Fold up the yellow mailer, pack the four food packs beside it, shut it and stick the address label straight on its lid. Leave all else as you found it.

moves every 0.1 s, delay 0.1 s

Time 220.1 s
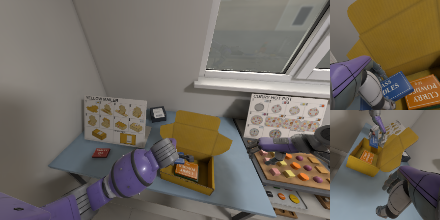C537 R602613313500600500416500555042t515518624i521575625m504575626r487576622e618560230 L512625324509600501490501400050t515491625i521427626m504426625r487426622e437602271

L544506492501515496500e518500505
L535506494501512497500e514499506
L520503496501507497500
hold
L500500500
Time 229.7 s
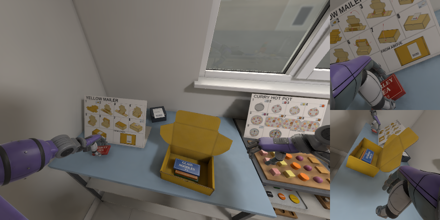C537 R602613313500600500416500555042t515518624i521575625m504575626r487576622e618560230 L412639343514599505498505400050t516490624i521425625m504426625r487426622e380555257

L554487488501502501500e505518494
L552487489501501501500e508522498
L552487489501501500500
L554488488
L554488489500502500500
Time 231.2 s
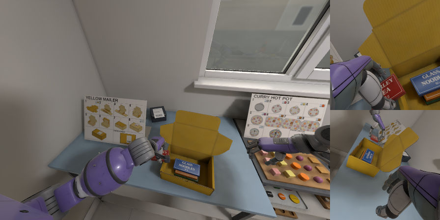C537 R602613313500600500416500555042t515518624i521575625m504575626r487576622e618560230 L499624326513599503481505402050t515490624i521425625m504426625r487426622e419597268

L553503490499506499500e543510509
L552505490500505499500e542508507
L548505491500505499500t499476497r501504499
L540505492500504499500
L522504495
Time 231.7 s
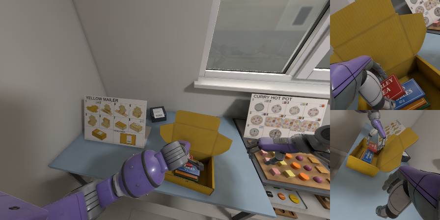C537 R602613313500600500416500555042t515518624i521575625m504575626r487576622e618560230 L526626321514599500470504405050t515490624i521425625m504426625r488426622e442602273

L508501498
hold
hold
L500511500
L500521500
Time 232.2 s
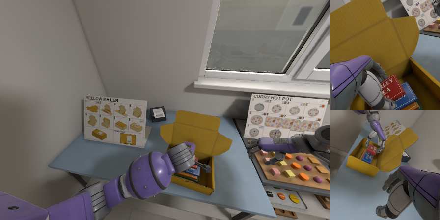C537 R602613313500600501416500555042t515518624i521575625m504575626r487576622e618560230 L530627320515599500470505405050t515490624i521426625m504426625r488426622e447603273

L499522500
L499517500
L500513500
L500509500
L500506499
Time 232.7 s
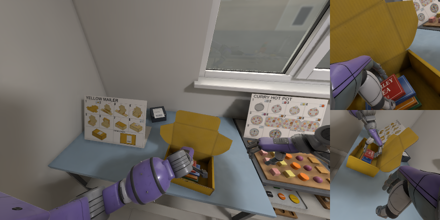C537 R602613313500600501416500555042t515518624i521575625m504575626r487576622e618560230 L530637321515599500470504405050t515490624i521426625m504426625r488426622e446604270

hold
L500501500i499513498r500503500
hold
R500500502500501501500t500498500i500503500m500503500r500502500 Lt500481498i499510498m500505499r500502500
R498502509500506505500 Lt500494500i500503499m500502500r500501500
R496504517500511509500r500502500 Lt500501500i501500500m500499500r500499500
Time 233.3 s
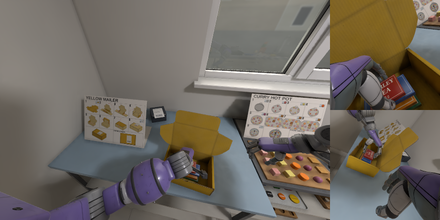C537 R602613314500600500417499555043t515518624i521575625m504575626r487576622e618561230 L530638321514599500470504405050t515490624i521426626m504426625r488426622e446604270

R494506521500514511500 Lt500501500i501499500m500499500
R494506523500514513500 L500499500t500501500i500498500m500498500r500498500
R494506522499513513500 L500489500t500502500i500497500m500497500r500497500
R494505521499512513500 L500479499t500505500i500493500m500493500r500493500e500496507
R494504520500513514500 L499472498504500499500t500508500i500487500m500486500r500486500e498496507
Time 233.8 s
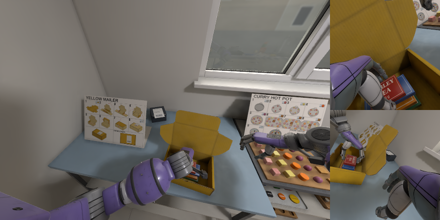C537 R598616324479598502433484573046t515516624i521577625m504578626r487578622e613566237 L530636320514599500470504405055t515493624i521423625m504423625r488424622e446604270

R495504518500512514500 L497471498508499499500t500512500i500483500m500483500r500483500
R494503516499512514500 L496479500513499498500t500514499i500482500m500481500r500480500
R494501514499512513500 L497489504516499498500t501511499i500484499m500483500r500485500
R494501512498512514500 L498494505518498497500
R493501511498512514500 L498495505518498497500r500494500
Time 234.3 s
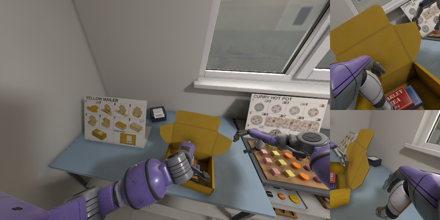C537 R594617334455589508457471586046t515516624i521577625m504578626r487578622e608572242 L529624321517597518471522407096t515510624i522398625m504399626r488399622e443604270

R492500511498512514500 L497495505519499497500
R491499509498511513500 L497495505519499497500e490502492
R491499508497511513500 L498495505518499497500
R490499508497511514500 L498495506518498497500
R489499507497511514500 L498496506518498497500
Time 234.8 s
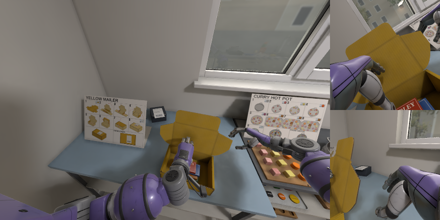C537 R589616340436575515485468594046t515516624i521577625m504578626r487578622e605577241 L528621325521584550476554419096t515512623i521396625m504394625r488393622e438605264

R488498506496511514500 L498497505518499497500
R487498505495511514500e500505491 L499500505515499498500
R486498505495511514500e500504491 L500504506511499499500
R486498504495511514500 L501509508506500499500
R487498503496510513500 L502513508
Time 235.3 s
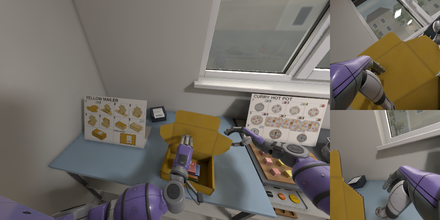C537 R582615343422558525513476596046t515516624i521577625m504578626r487578622e604580237 L527619329523565572480576438096t516512623i521396625m504394625r488393622e437607261

R491499502497507509500 L502515506
L501513504
L500512503
L500511501t500501500e501499502
L500511501
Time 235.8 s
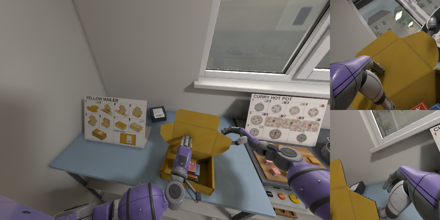C537 R578614345418549531525482595046t515516624i521577625m504578626r487578622e604582235 L528625332524564573481577439096t515510623i521396625m504393625r488393622e439607261

hold
Lt501507498
Lt502509497
Lt502510497
Lt503511496
R501500502 Lt503512496
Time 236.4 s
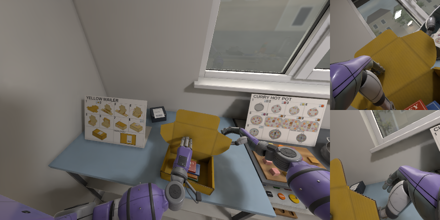C537 R578614345418549530525482595046t515516624i521577625m504578626r487578622e604582236 L528626332524565572481576438096t514506625i521396625m504393625r488393622e439607262

R501500503 Lt503513495
R501500503 L499509503t503514495
Lt503515495
Lt503516494
Lt503515494
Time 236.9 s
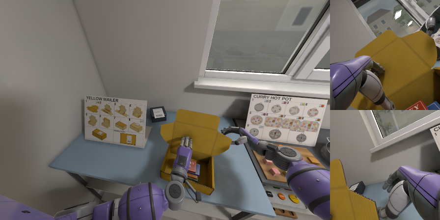C537 R578614345418549530525482595046t515516624i521577625m504578626r487578622e604582236 L528626332524565572481576438096t514507624i521396625m504394625r488393622e439607262

L499508503t504515494
L499507502
R501499499502500499500 L499506502t503514495
R502498495506500498500 Lt503512495
R501498489506500499500 Lt503511495
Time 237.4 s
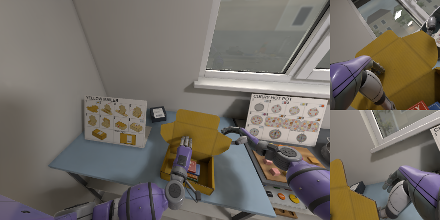C537 R578614345419549531525481595046t515516624i521577625m504578626r487578622e604582235 L528625332524565572481576438096t516509624i521396625m504394625r488393622e439607262

R498496484503501500500 Lt503509496
R496494482 Lm499499499
R493494481500501500500 L500506500
R489494483500501500500 Lt502508497
R485495485500501500500 Lm499498500
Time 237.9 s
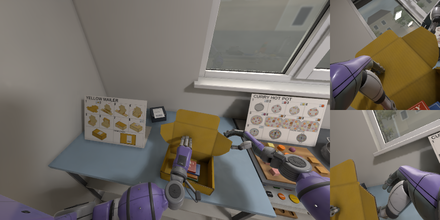C537 R577611337420549535526475593045t514517624i521577625m504578626r487578622e606583225 L528625332524564573481577439096t516509624i521396625m504394625r488393622e439607262

R482496489500501500500t501498501 Lt502507497
R480497493500502501500t502497501 Lm500498501
R478498497t502496501e506493498
R477499501500501500500t503496500e506492505
R478500506e503494510
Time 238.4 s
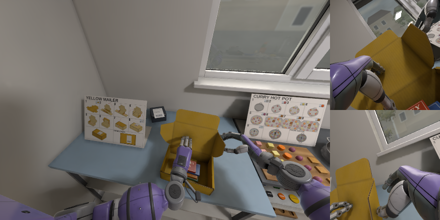C537 R568609331421548538529475592045t514518625i521577625m504578626r487578622e609579219 L528626332524564573481577439096t516508624i521396625m504393625r488393622e439607262

R480501510t503496500
R480502513
R482503514
R487502512
Rt502500500 Lt501508496
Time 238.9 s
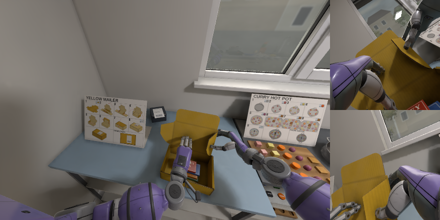C537 R557609336421548538529475592049t515514624i521578625m504578626r487578622e609578227 L528626332523564573481577439096t516508624i521396625m504393626r488393622e439607262

R499501502t501501500
Rt501502500
Rt501502500
Rt499500500i500494500m500494500r500494500 Lt501508497m500500499
Rt499500500i500489500m500488500r500489500 Lm500501499
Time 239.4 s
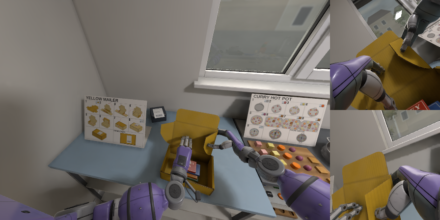C537 R556609337421548538529475592049t516513624i521578625m504578626r487578622e609577228 L528626332523564573481577439096t517508623i521396625m504392626r488393622e439607262

Ri500488500m500487500r500488500 Lm500501500
Ri500502500m500487500r500487500
Rt500508499i500498499m500500499r500496500
Rt500510499m500503499
Rt500510499i500493499m500502499r500499500
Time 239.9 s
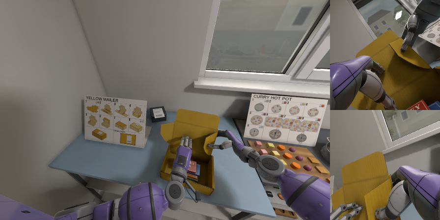C537 R556609337421548538529475593038t516514624i521570625m504564625r487563622e609577228 L528626332524564573481577439096t517508623i521396625m504393625r488393622e439607262

hold
Ri500495500
Rt500507500i500495500m500498500r500498500
Rt500508499i500494499m500498500
Rt500510499i500494499m500497500r500498500
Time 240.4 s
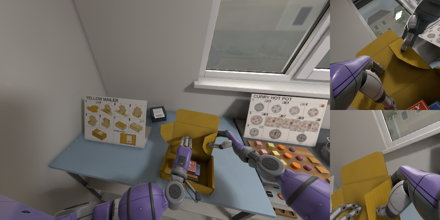C537 R556609337421548538529475592031t515519624i521566625m504564625r487561622e609577228 L528626332524564573481577439096t517508623i521396625m504394625r488393622e439607262

Rt500510498i500492498m500496499r500497500
Rt500510498i500492498
Rt500510499i500490498m500497500r500498500
Rt500510499i500490498m500497500r500498500
Rt500510498i500489497 Lt500508497
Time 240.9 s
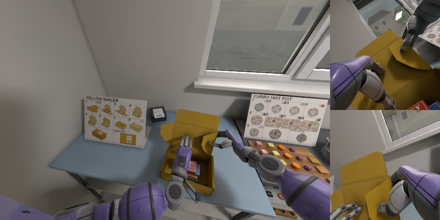C537 R556609338421548538529475592019t515527623i521562625m504559624r487558622e609577228 L528626332524563574481577440096t517508623i521396625m504394625r488393622e439607262

Rt501511497i499487496m500496499r500497500
Rt501511497i499486496m500495499r500497500
Rt501511497i499485495r500497500
Rt500510497i499485495m501497499r500497500
Rt500510497i499484494m501497499r500497500 Lm501499501
